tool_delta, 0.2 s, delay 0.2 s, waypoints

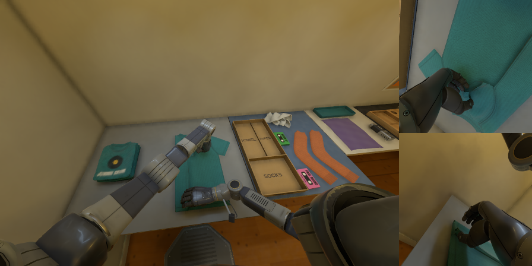R -54 698 150, -62 78 -8, -77 -63 -10, 30, tips 15 25 124, 21 69 125, 4 69 125, -12 69 121, -28 71 109. L -18 689 472, -62 70 36, -71 -69 13, 29, tips 15 -24 124, 21 -69 126, 4 -69 125, -12 -69 122, -28 -71 109. Base. Camera 740, 0 76 65, 100 0 0

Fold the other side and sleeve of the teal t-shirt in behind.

R500489483500500500501t500500500i500501501m500500500r500500500l500499500 L498493479500500500501t500500500i500500500m500500500r500501500l500500500 B501500500
